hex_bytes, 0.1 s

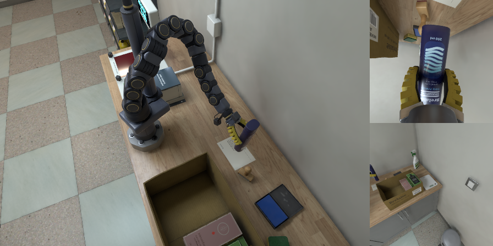R 181 728 429, 56 44 -70, 78 0 62, 47. Camera 1817, -4 83 56, 100 5 0

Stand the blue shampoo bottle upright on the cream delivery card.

8CB8338177F379C7F694A
